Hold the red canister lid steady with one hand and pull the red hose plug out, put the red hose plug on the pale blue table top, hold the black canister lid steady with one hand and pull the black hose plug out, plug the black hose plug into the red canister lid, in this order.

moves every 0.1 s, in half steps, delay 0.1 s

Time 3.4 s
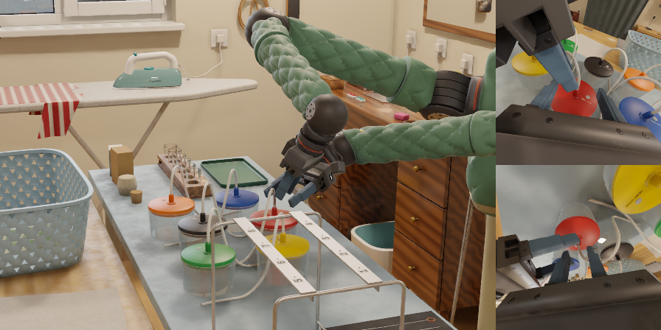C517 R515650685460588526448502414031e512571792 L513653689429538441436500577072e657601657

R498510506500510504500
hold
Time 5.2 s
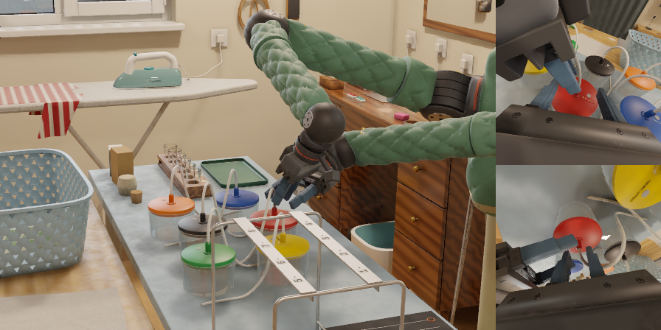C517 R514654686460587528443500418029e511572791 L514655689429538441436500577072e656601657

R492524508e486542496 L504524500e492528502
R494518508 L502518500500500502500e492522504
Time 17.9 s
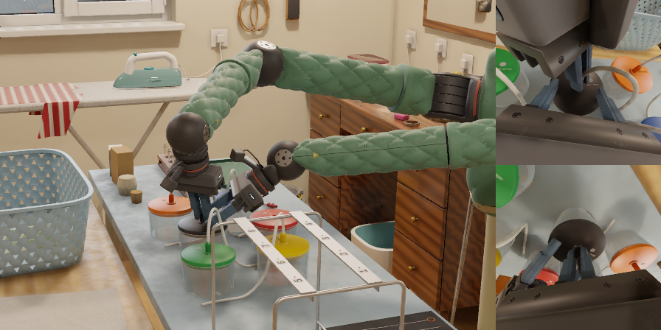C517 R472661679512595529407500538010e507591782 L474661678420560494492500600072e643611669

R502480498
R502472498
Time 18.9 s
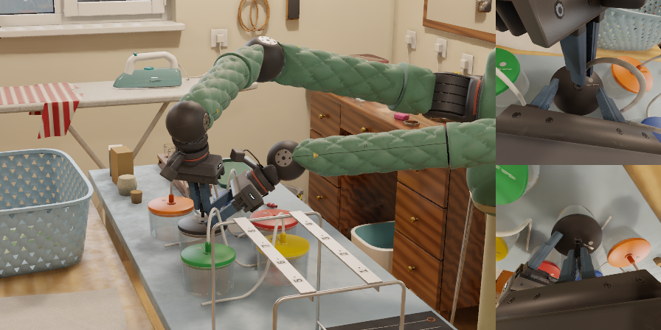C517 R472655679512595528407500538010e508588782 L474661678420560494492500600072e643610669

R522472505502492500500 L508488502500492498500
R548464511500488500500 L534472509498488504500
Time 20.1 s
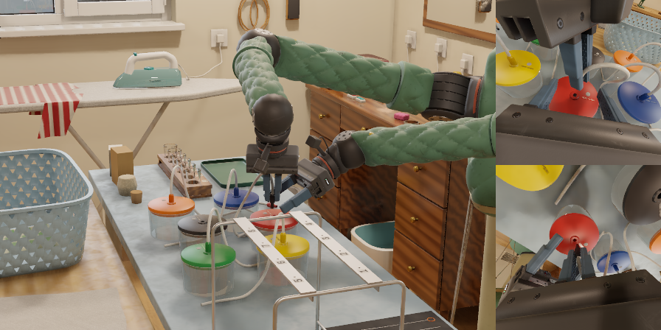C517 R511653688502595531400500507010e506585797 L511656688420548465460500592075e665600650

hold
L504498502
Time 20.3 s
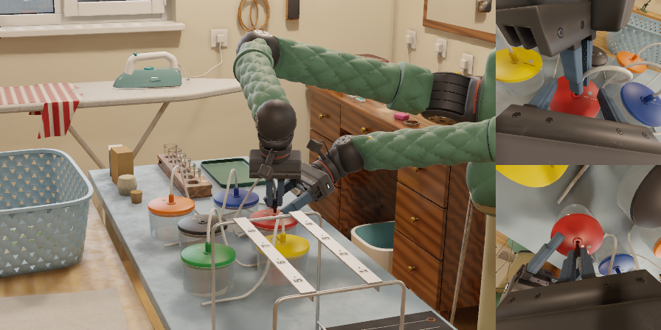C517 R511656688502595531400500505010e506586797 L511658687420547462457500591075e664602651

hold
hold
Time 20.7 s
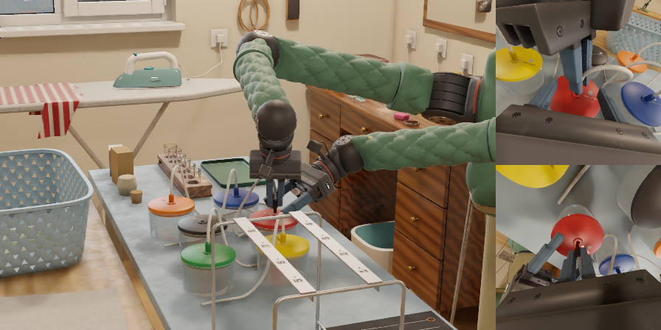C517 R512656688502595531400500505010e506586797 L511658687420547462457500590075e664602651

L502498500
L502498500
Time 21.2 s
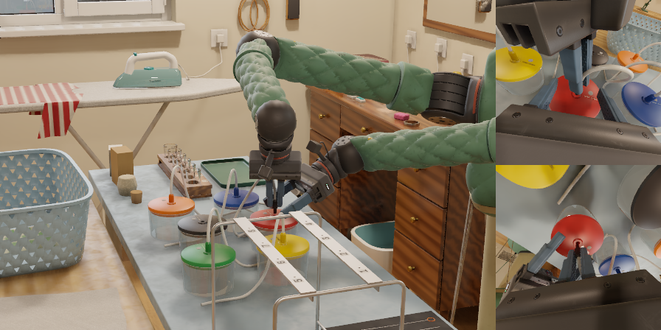C517 R511656688502595531400500505010e506586797 L511658687420547462457500591075e664602651

L502516502500498500500
R500500500 L502520502
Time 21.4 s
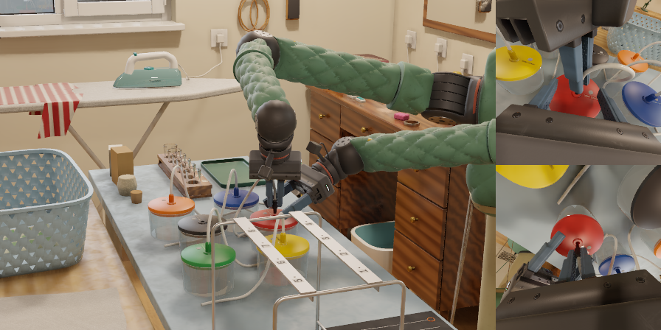C517 R511656688502595531400500505010e506586797 L511660687420547462457500590075e664603651

R502500500 L502516502
L504512500
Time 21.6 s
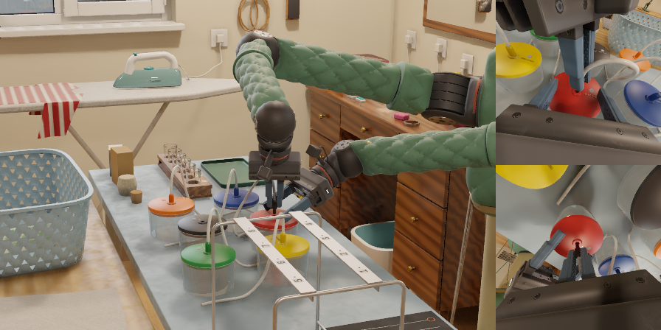C517 R511656688502595531400500505010e506586797 L511661687420547462457500590075e663605651

hold
L502512500
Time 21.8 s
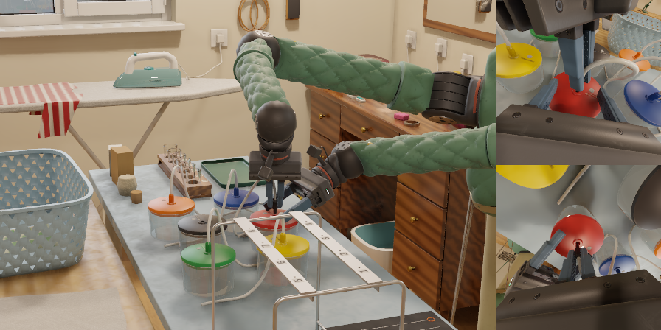C517 R512656688502595531400500505010e506586797 L511661687420546462457500590075e663605651

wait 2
R500496502
hold
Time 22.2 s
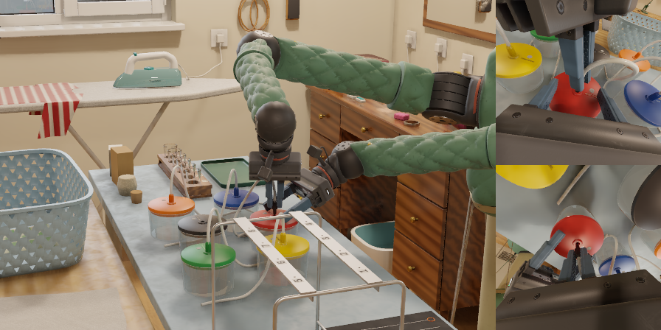C517 R511657688502595531400500505010e506586796 L511661687420546462457500590075e663606651

R500498500
R502502500e502496486
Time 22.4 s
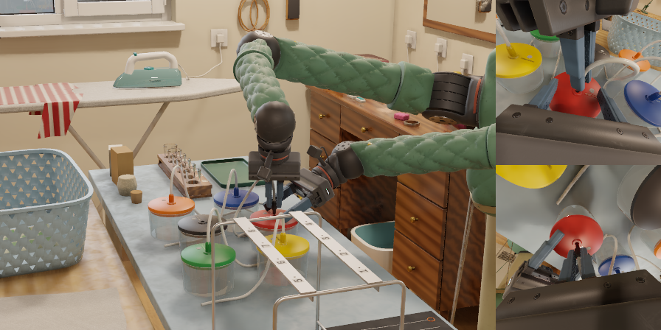C517 R511657688502595531400500505010e506586797 L511661687420545461457500590075e663606651

R502504500e500502486
R502504502e500504486
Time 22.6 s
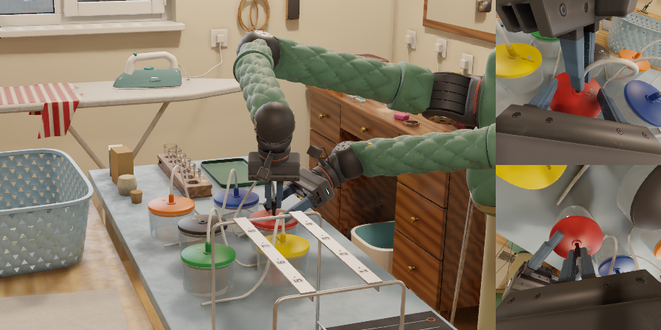C517 R511657688502595531400500505010e506586796 L511661687420545461457500590075e663606651

R502504502e500506488
R502506502
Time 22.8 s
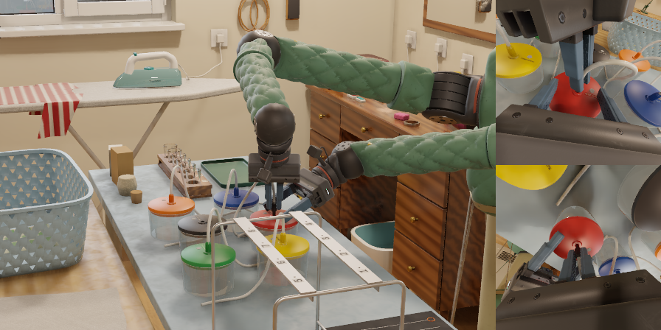C517 R511658688502595531400501505010e506586796 L511661687420545461457500590075e663606651

hold
hold
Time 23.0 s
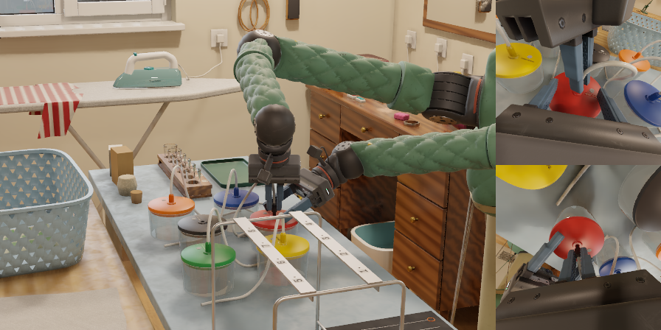C517 R511658688502595531400500505010e506586796 L511661687420545461457500590075e663606651

hold
R500506500
R500512500
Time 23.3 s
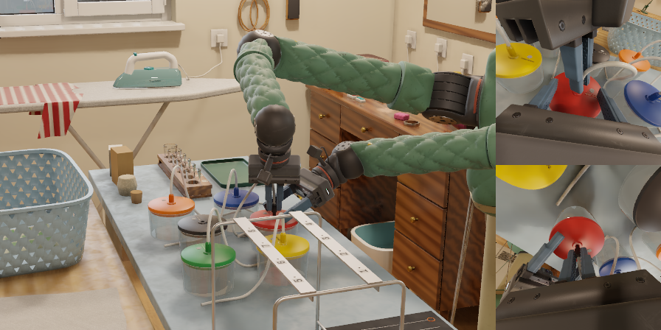C517 R511658688502595531400500505010e506586796 L511661687420545461457500590075e663606651

R502516500
R502516500
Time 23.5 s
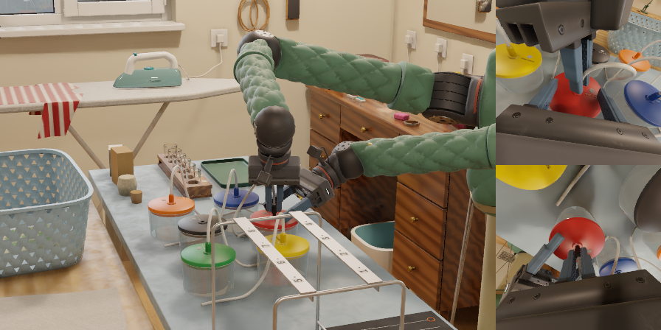C517 R511659688502595532400501505010e506586796 L511661687420545461457500590075e663606651

R500520502
R500524502
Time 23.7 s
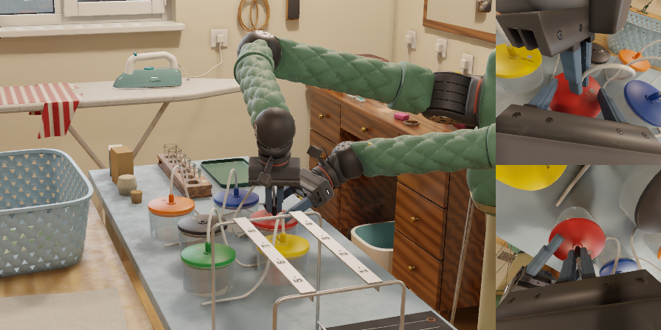C517 R511660688502595532400500505010e506587795 L511661687420545461457500590075e663606651

hold
hold
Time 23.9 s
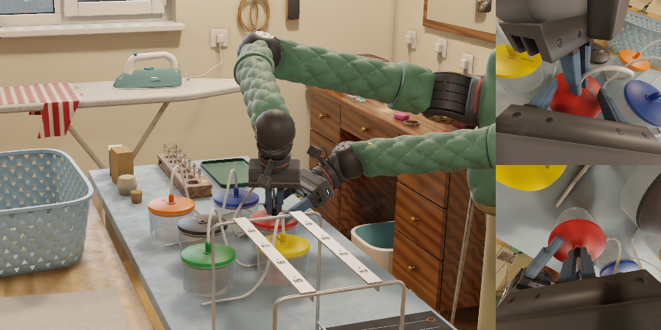C517 R511661688502595532400500505010e506587795 L511661687420545462457500590075e663606651

R500510502
R500504502
R500498502
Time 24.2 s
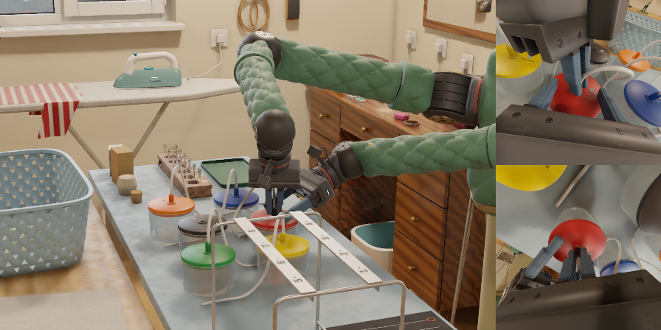C517 R511661688502595532400500505010e506587795 L511661687420545462457500590075e663606651

R500492500
hold
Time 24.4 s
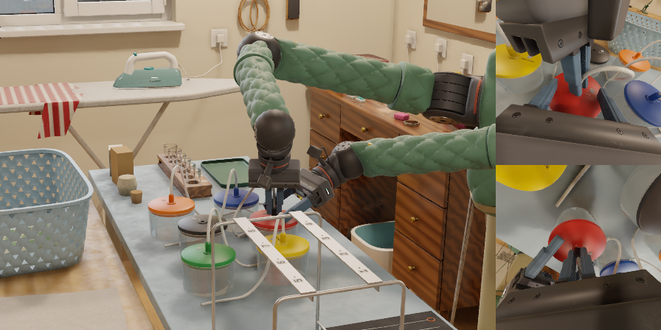C517 R511661688502595532400501505010e506587796 L511661687420545462457500590075e663606651

hold
R502494500500500502520
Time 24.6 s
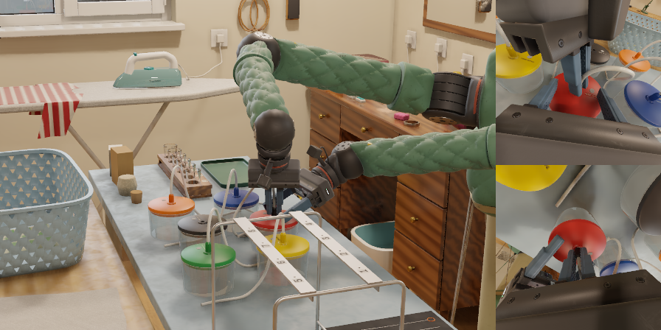C517 R511661688502595532400501505010e506587796 L511661687420545461457500590075e663606651

hold
R502484496
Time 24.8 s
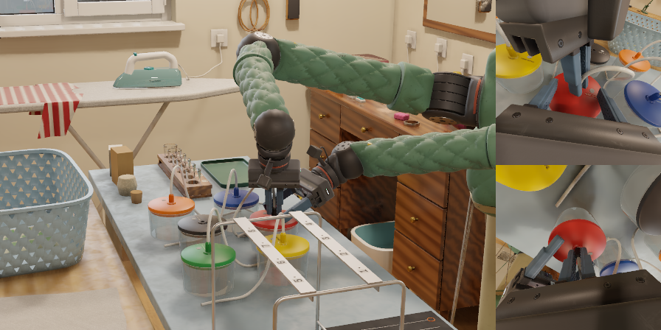C517 R511661688502595532400501505011e506587796 L511661687420545461457500590075e663606651

R500468490500500500500
R500444482 L504500502e494496506
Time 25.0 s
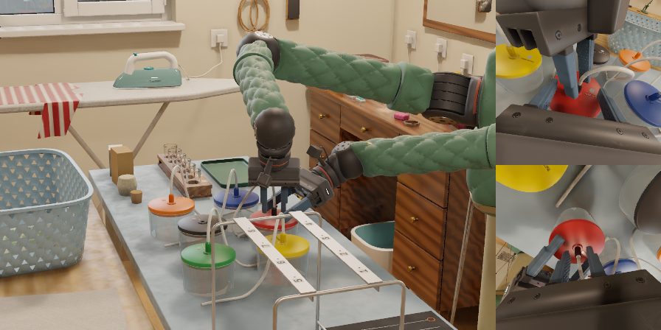C517 R511659687502595532400500505030e506587796 L511661687420545461457500590075e663606651

R503426478 L506484502
R503410474e515466466 L516466506
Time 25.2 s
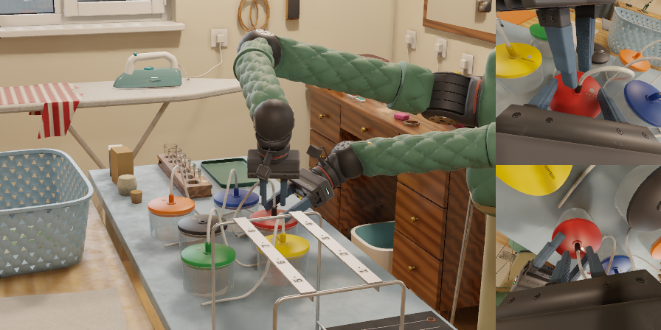C517 R511653685502595532400501505030e507585794 L511661687420546462457500590075e663605651

R503402474e517462462 L534448515
R505396476e517466462 L555442525
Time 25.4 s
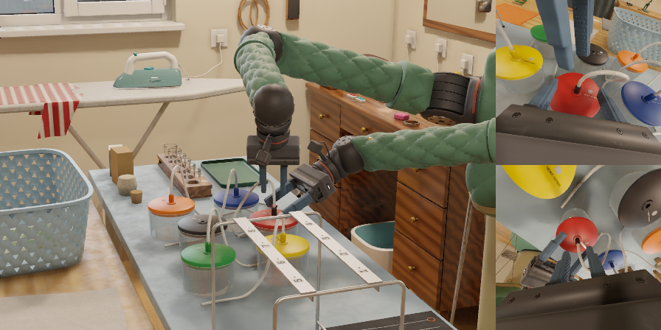C517 R510644682502595532400501505030e508581792 L512657688420547462457500590075e664602651

R505396476e517468460 L569442532
R501402480e517470462 L569440532
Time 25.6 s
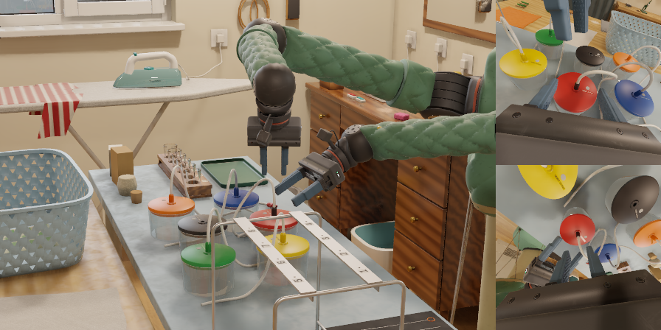C517 R511632680502595532400501505030e510577790 L519651691420547462457500590075e667598649

R498402482e519470464 L565438530
R500408486e519472466 L557436527
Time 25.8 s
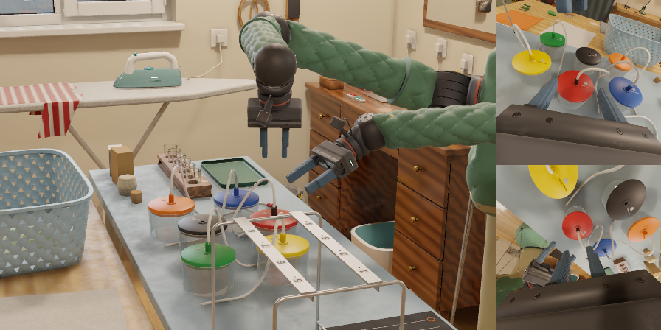C517 R510622677502595532400501505030e512573788 L526645695420547462457500590075e671593647

R502416488 L549440523
R502436492 L538452517
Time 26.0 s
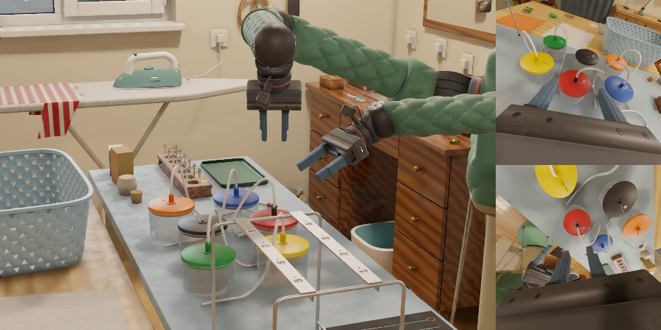C517 R510613676502595532400501505030e514569786 L531638697420547462457500590075e675588646

R502458494 L526468511e510486498
R504478496 L512484504
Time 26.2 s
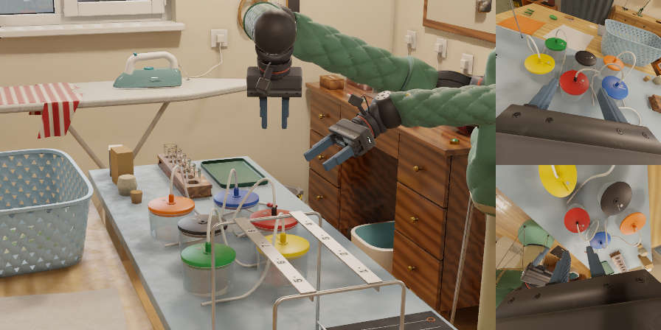C517 R510607675502595532400501505030e515566784 L535634699420547462457500590075e677585646

hold
L502498502
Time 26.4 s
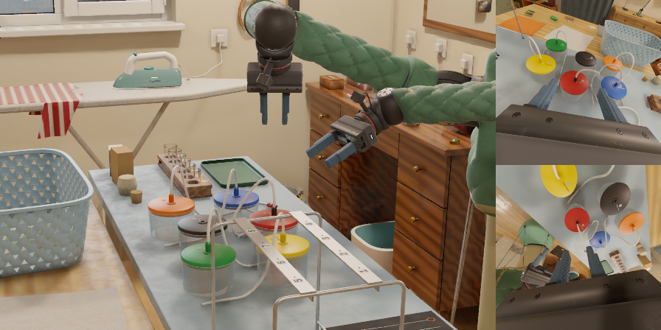C517 R510605674502595532400501505030e516565783 L536633699420547462457500590075e678583646

hold
hold
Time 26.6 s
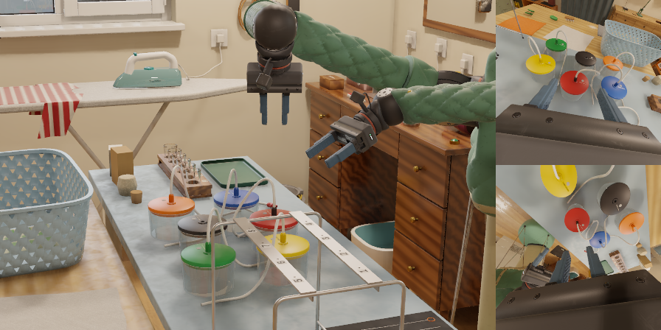C517 R510605674502595532400501505030e516565783 L535633699421547462457500590075e678583646

R504496502
R504496502 L506496502
R504498504
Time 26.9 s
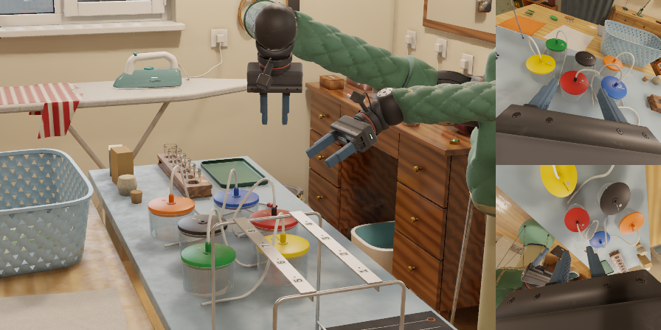C517 R510605674502595532400501505030e516565783 L535633699420547462457500590075e678583646

hold
R504496502
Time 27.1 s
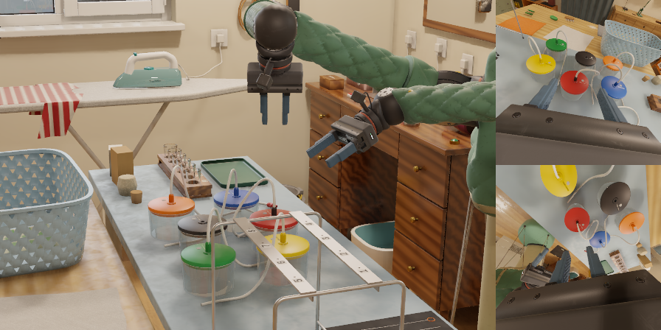C517 R510606675502595532400501505030e516565784 L536633699420547462457500590075e678583646

hold
hold
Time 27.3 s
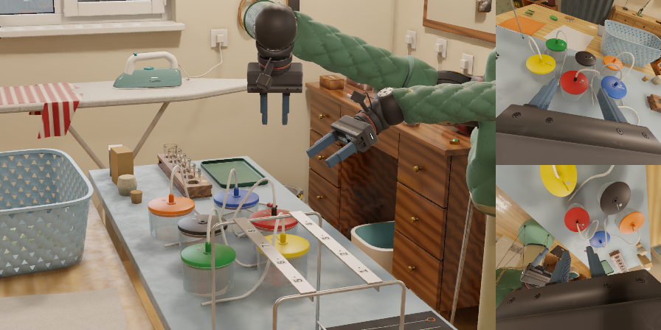C517 R510605675502595532400501505030e516565784 L536633699420547462457500590075e678583646

hold
hold
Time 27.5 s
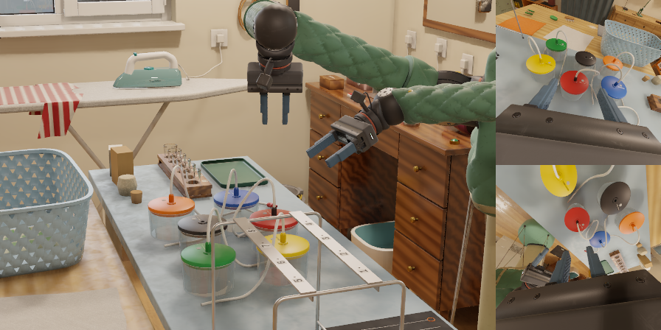C517 R510605675502595532400501505030e516565784 L536633699420547462457500590075e678583646

hold
hold
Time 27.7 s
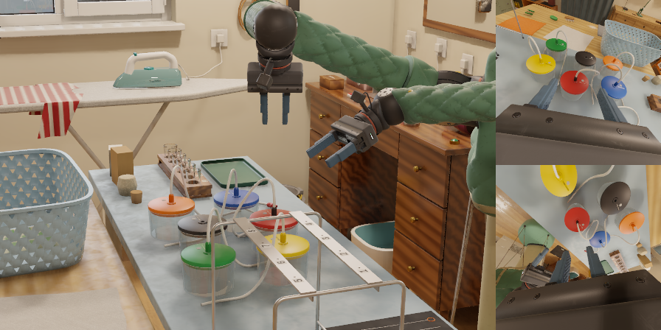C517 R510605675502595532400501505030e516565784 L536633699420547462457500590075e678583646

hold
hold
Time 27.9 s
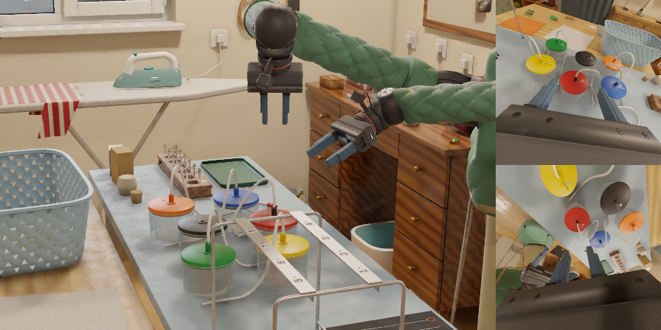C517 R510605675502595532400501505030e516565784 L536633699420547462457500590075e678583646

done
